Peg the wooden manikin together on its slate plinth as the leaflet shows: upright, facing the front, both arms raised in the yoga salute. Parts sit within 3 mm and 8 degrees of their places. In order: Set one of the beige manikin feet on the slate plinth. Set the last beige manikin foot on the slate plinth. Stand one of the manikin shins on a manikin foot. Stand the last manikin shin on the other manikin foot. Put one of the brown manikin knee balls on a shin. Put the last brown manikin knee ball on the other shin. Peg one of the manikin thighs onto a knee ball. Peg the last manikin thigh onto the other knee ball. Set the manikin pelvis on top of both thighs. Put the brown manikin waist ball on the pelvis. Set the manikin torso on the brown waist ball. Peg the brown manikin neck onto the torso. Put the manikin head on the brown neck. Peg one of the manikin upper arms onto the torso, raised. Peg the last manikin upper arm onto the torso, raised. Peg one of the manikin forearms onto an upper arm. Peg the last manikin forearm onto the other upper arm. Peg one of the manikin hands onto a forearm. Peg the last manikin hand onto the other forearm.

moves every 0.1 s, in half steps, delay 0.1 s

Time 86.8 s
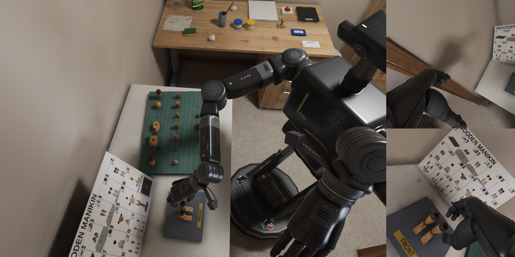C557 R484728320497600499403497475041t515518624i524574626m506574626r490541559l478540553e516669405 L546627276500600500558500581096t515512623i521394624m504394625r487393622l472396602e617618258

R447480573498510501500t500494500l500500502e481482556
R438496587498516501500r500501503l500500502e484492562
R436506595500522500500r500500502e489500564
R437504592500524500500r500500502e493500557
R437506592501524502500l501500501e496502554
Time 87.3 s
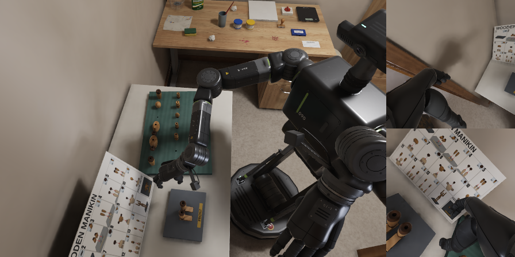C557 R470725339496600499401496487060t514509624i523584626m506584625r490540565l478540558e512666419 L546627276500600500558500581096t515512623i521394624m504394625r487393622l472396602e617618258

R437510592501522502500e497504547
R437510592501520502500l500500501e498504546
R437510592498518501500e499502547
R442514585498512501500e501506542
R448514575e502502539
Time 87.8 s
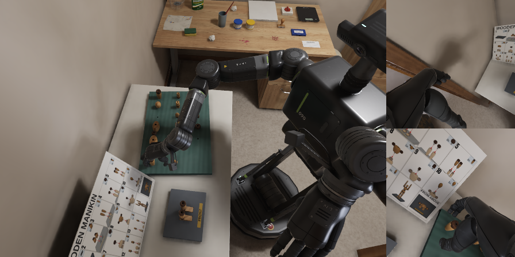C557 R453728362495600499400495505060t514509624i523584626m506584625r490541566l478540559e511666432 L546627276500600500558500581096t515512623i521394624m504394625r487393622l472396602e617618258

R463514555
R476514537
R490508516
hold
R503498501
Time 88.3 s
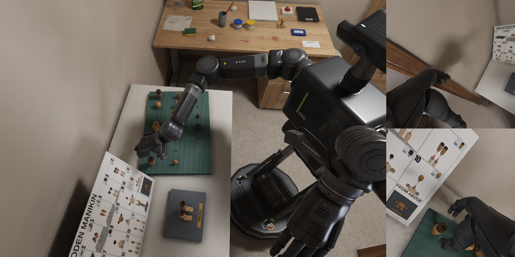C557 R446732372495600499400495506060t514509624i523584626m506584625r490541566l478540559e512668439 L546627276500600500558500581096t515512623i521394624m504394625r487393622l472396602e617618258

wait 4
R503498501
hold
hold
hold
R502510499t501506500i500495500m500495500
R502522499503500501500t501511500i500490500m500489500
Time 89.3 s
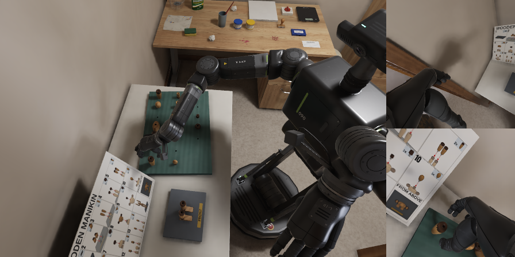C557 R446732372495600499400495506059t514509624i523584626m506584625r490541566l478540559e512668439 L546627276500600500558500581096t515512623i521394624m504394625r487393622l472396602e617618258

R501532497t500512500i500489500m500488500
R501534497t500511500i500488500m500488500
R501532497t500510500i500487500m500489500
R501528502t500510500i500494500m501495500
R501520502t500504500i500495500m501495500
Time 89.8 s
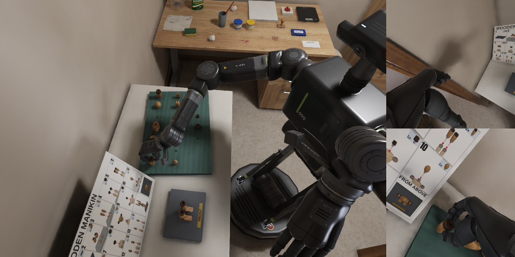C557 R446741371495600501400495506025t515526625i524565626m506565625r490541566l478540559e513672436 L546627276500600500558500581096t515512623i521394624m504394625r487393622l472396602e617618258

R503514501t500502499i500497499m500498499
R503508501t501508497i499493498m499495498r500500498l501500498
Rt502516495i499491497m499493497r500500497
Rr500500497l501501497
Rt502517495i499490497m500492497r500500497
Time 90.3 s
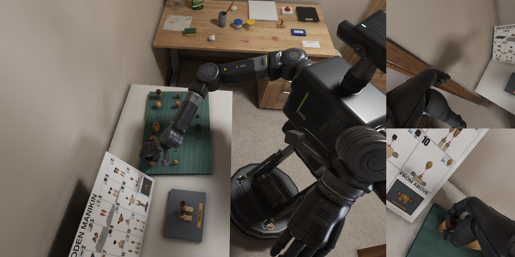C557 R446743371495600501400495506022t515527624i524564626m506564625r490541564l479540557e513673435 L546627276500600500558500581096t515512623i521394624m504394625r487393622l472396602e617618258

Rr500500497l500500498
Rr500500497l500500498
Rr500500497l500500498
hold
Rr500501497l500501498
hold
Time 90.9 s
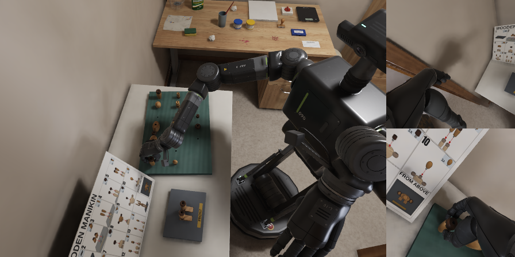C557 R446743371495600501400495506021t515528624i525563626m506564625r490540559l479540553e513673435 L546627276500600500558500581096t515512623i521394624m504394625r487393622l472396602e617618258

hold
R503484501r500501499l500501499
R502464499
R505438488e493470499
R512426471r500501499e492464488
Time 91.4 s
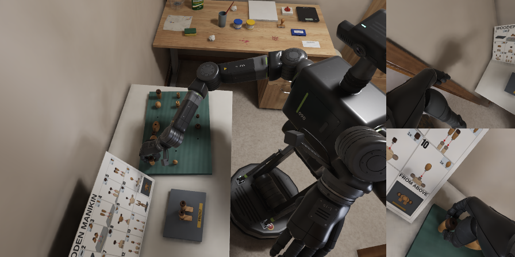C557 R446740371495600501400495506021t515528624i525563626m506564625r490542557l478542551e513672436 L546627276500600500558500581096t515512623i521394624m504394625r487393622l472396602e617618258

R522426442500498500500e492464466
R533440414500494500500
R538448398500492500500
R540452397502490499500
R541454399500490500500
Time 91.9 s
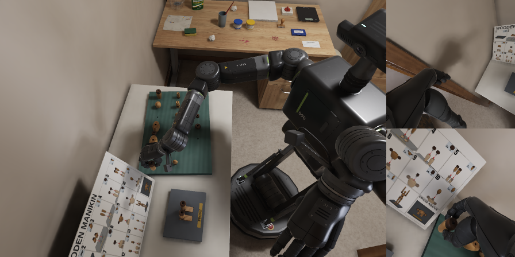C557 R451724355495600500400495503021t515528624i525563626m506564625r490543556l478542551e511665427 L546627276500600500558500581096t515512623i521394624m504394625r487393622l472396602e617618258

R546456401500490500500e511480423
R558462406500492500500e513482424
R567468410500492500500e516484429
R577476412e520490429
R579480418e525492429
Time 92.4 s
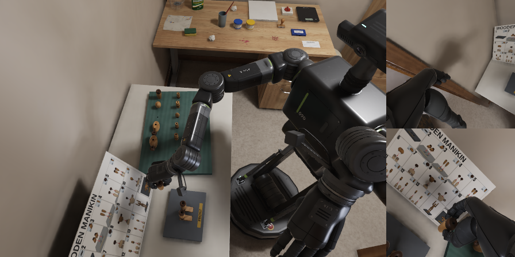C557 R464715330495600500400495495021t515528624i525563626m506564625r490543556l478542551e514661408 L546627276500600500558500581096t515512623i521394624m504394625r487393622l472396602e617618258

R578488423t503516496i497490497e529498429
R571498433e530504436
R551510454e524506450
R529518474
R513514491
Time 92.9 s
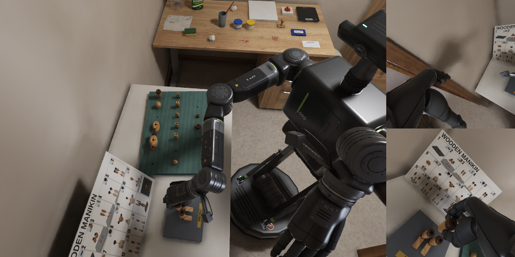C557 R482713311495600501400495494021t516527624i523563626m506563625r490543556l478542551e520660392 L546627276500600500558500581096t515512623i521394624m504394625r487393622l472396602e617618258

R504504500
hold
hold
hold
R500504504497500499500
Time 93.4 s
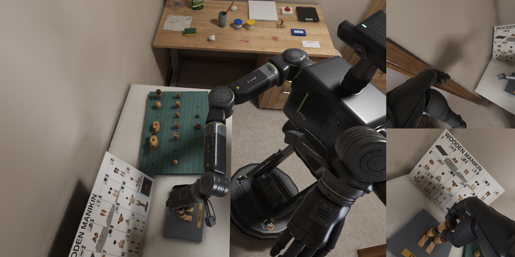C557 R484716309495600500400495494021t516527624i523563626m506563625r490543556l478542551e521661390 L546627276500600500558500581096t515512623i521394624m504394625r487393622l472396602e617618258

R498508505t501517495i499490497
R499510507496500497500
R500508504
R500510504497500499500
R502510504
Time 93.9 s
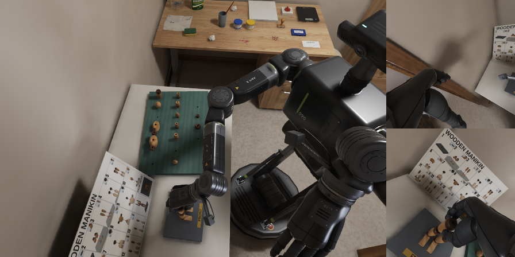C557 R483718310496600498400496494021t516527624i524563626m506563625r490543556l478542551e521663391 L546627276500600500558500581096t515512623i521394624m504394625r487393622l472396602e617618258

R502506504
hold
hold
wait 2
R500498504t500517495
hold
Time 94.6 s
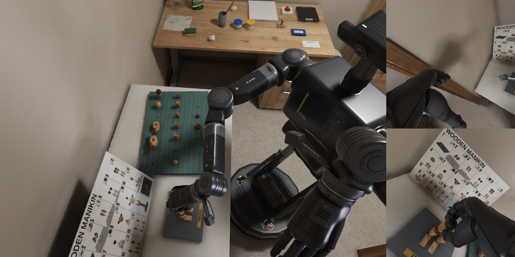C557 R483720310496600498400496494021t516527624i524563626m506563625r490543556l478542551e521664392 L546627276500600500558500581096t515512623i521394624m504394625r487393622l472396602e617618258

hold
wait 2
R500502504t500509498i499495499m500496499
R500508504t501500500i500499500m500499500
R502508504t500499500i500501500m500501500
R501504502t500499500i500502500m500502500
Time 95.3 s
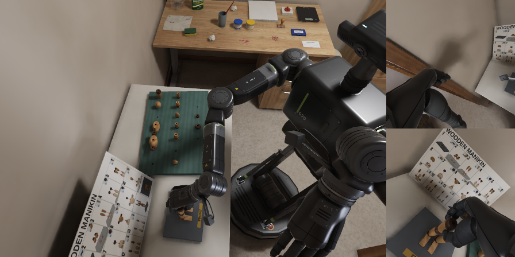C557 R483720310496600498400496494023t515526624i524564626m506564625r490543556l478542551e521665392 L546627276500600500558500581096t515512623i521394624m504394625r487393622l472396602e617618258

R501498502t500499500i500502500m500502500
R502492504t500498500i500503500m500503500
R502474504t500492500i500510500m500508500r500500503l501498502
R498452505t500488500i499514500m500513500r500499504l500499503
R491432518t499487500i499515500m500515500r500498507l500498505
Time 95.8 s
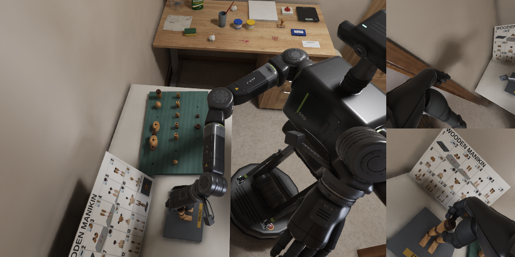C557 R483720310496600498400496494032t516522624i524569626m506569625r490543557l478542552e521664392 L546627276500600500558500581096t515512623i521394624m504394625r487393622l472396602e617618258

R479426535
R459440561r499501503e472466556
R442460581t500499500r500500502l501500502e470474573
R433480594500498500500r500500502e470484582
R432492597l500500502
